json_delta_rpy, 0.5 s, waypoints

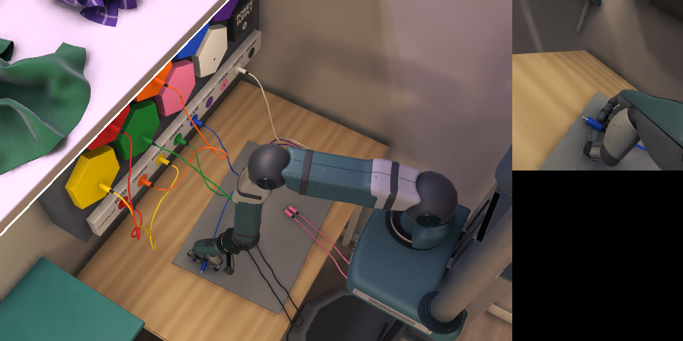R 539 195 3, -2 17 -98, 99 11 0, 10, tips 18 29 106, 18 65 107, 6 43 74. Base. Camera 95 682 1493, 27 -48 -83, -86 -51 1

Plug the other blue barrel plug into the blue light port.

{"arm": {"position": {"x": 0.1, "y": -0.1, "z": 0.1}, "grip": 0.01, "thumb": {"thumb_x": 0.0, "thumb_y": 5.0, "thumb_z": 0.0}, "index": {"index_x": 0.0, "index_y": -7.5, "index_z": 0.1}, "middle": {"middle_x": 0.3, "middle_y": 0.0, "middle_z": -0.1}}, "base": {"forward": 0.1, "left": 0.0, "turn_left": 0.0}}
